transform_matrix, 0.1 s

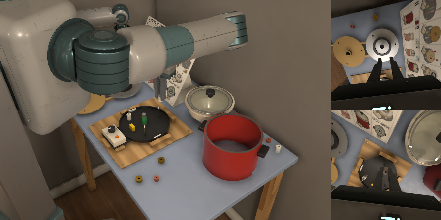R 550 -11 137, -1 -1 -100, 1 -100 1, 18. L 630 246 147, 0 0 -100, 93 -37 0, 29. Base. Camera -306 -674 961, 62 46 -64, 58 -81 -2
right matrix: 1.000 0.007 -0.007 0.550 0.007 -1.000 -0.006 -0.011 -0.007 0.006 -1.000 0.137; gripper: 0.018
left matrix: 0.369 0.930 -0.004 0.630 0.930 -0.369 0.002 0.246 0.000 -0.005 -1.000 0.147; gripper: 0.029
base: 0.000 0.000 0.000

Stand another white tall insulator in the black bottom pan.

right matrix: 1.000 0.012 -0.006 0.545 0.012 -1.000 0.002 -0.001 -0.006 -0.002 -1.000 0.116; gripper: 0.000
left matrix: 0.369 0.930 -0.004 0.630 0.930 -0.369 0.003 0.245 0.001 -0.005 -1.000 0.147
